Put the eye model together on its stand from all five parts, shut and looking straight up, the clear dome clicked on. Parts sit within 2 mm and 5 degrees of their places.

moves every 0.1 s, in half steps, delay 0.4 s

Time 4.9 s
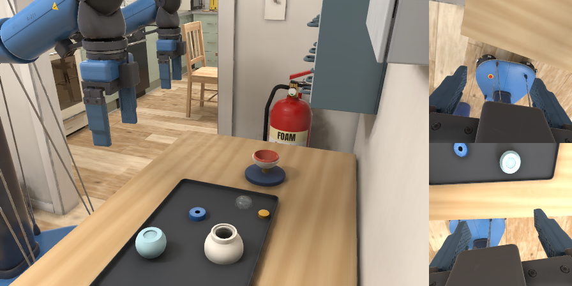C525 R455559390500600500480500402094e386523422 L466567504500600500480500402094e395530534

hold
B501500501
B505500504
B510499508
B515499512
B520499516
B524499519
B527499521
B529499523
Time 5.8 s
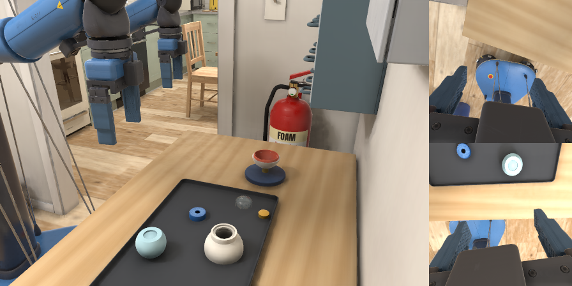C525 R459558392500600500481500402094e391523422 L468567506500600500481500402094e398530535

B531498525
B532498526
R500500500 B533499527
B532499526
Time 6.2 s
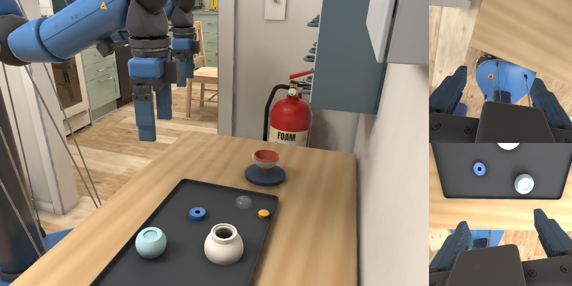C525 R477559397500600500487500401094e408523423 L479567511500600500487500401094e407530536

B531499525
B529499524
B526499521
B522499518
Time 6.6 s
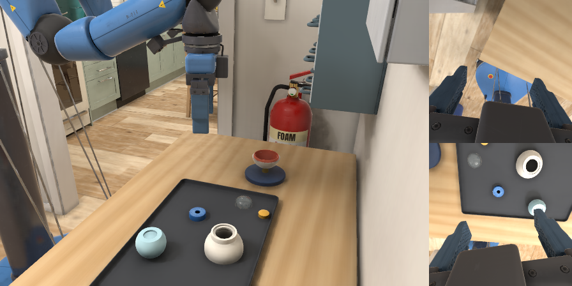C525 R499559406500600500496500400094e428523426 L491567520500600500496500400094e418530539

B519499515
B515499512
B509499508
B504499504
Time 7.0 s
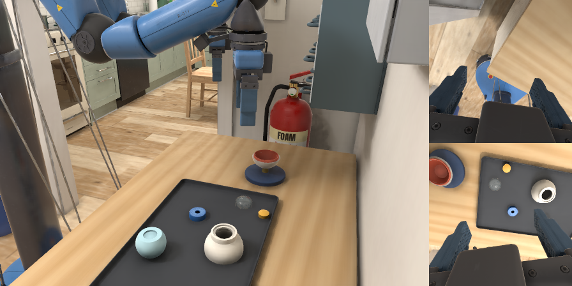C525 R518559415500600500503500400094e444523430 L502567528500600500503500400094e427530541

hold
L494496499
hold
hold
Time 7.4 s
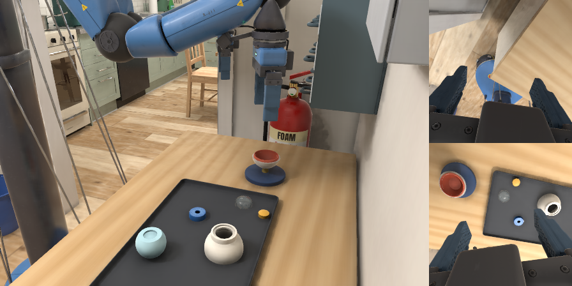C525 R526559420500600500506500400094e450523432 L507567532500600500506500400094e430530543

hold
hold
R500506500e500506500 L500506500e500506500
R497520500e500522500 L497520500e500522500
